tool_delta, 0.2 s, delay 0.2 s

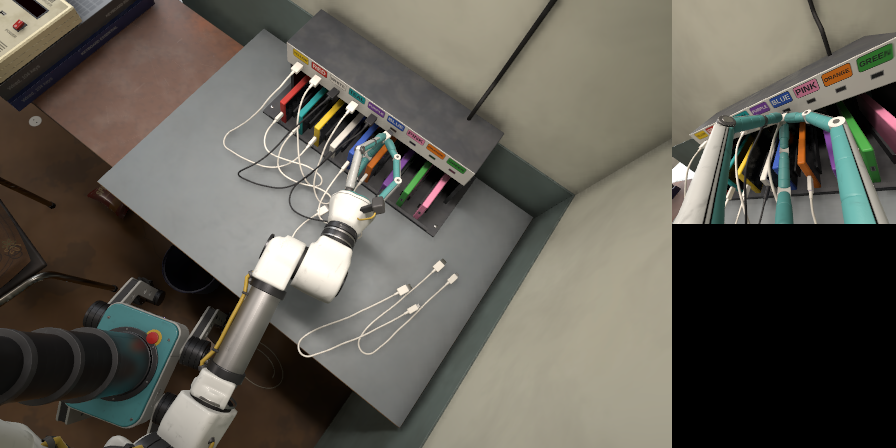R 149 695 393, 40 10 91, 44 85 -29, 5, tips 0 -9 199, 6 4 198, -8 5 199. Base. Camera 841, 8 95 31, 100 -8 0

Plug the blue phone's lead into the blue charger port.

R503500504501498500495t500506498i494497498m507494497 B500500500
